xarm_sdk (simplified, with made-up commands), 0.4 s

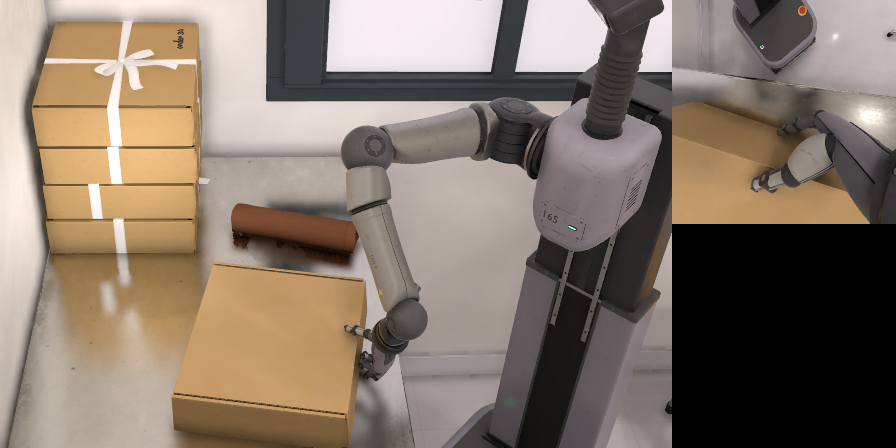R 406 -213 56, -2 -89 -46, -7 46 -88, 70, tips 13 -3 105, 19 71 108, 5 88 106, -9 36 47. Camera 1465 543 1409, -61 -48 -63, -65 76 5
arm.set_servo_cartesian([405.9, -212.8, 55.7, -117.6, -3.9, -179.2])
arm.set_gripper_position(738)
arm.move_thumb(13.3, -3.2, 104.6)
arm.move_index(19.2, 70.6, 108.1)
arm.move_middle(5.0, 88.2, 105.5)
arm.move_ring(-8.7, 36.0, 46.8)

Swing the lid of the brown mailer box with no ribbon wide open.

arm.set_servo_cartesian([401.6, -206.1, 57.7, -128.5, -9.8, -177.9])
arm.set_gripper_position(595)
arm.move_thumb(14.6, 31.4, 102.8)
arm.move_index(18.9, 68.8, 108.2)
arm.move_middle(5.2, 67.1, 104.6)
